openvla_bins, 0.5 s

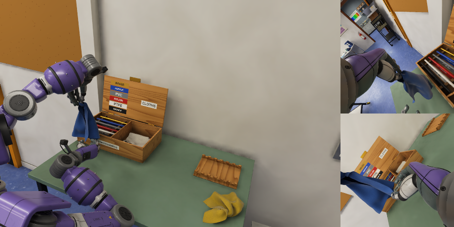R -381 131 1089, -39 -28 88, 91 4 42, 28, tips 15 25 124, 21 68 125, 4 68 125, -12 69 121. L -419 -54 1098, -7 89 46, 88 27 -40, 0, tips 15 -40 125, 21 -53 125, 4 -51 127, -12 -47 122. Base. Camera 787, 6 -89 -46

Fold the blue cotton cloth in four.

121 122 148 125 124 132 73 128 128 128 128 128 128 128 128 128 128 128 128 128 128 128 128 128 128 0 128 128 128 128 128 128 128 128 128 128 128 128 128 128 128
